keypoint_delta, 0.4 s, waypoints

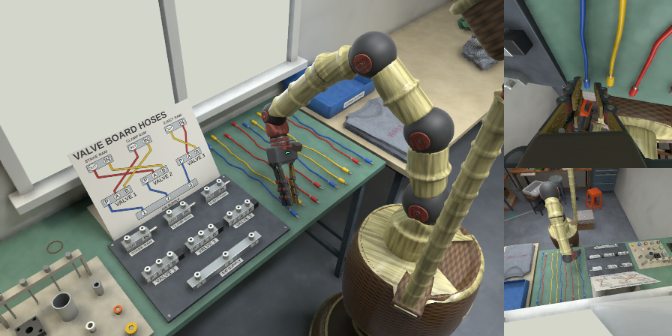R 120 1007 910, 19 76 -62, 77 27 57, 22. Base. Camera 1049, 0 69 72, 100 1 0

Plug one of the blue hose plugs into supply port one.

R503509493498499501499499500 B500500500
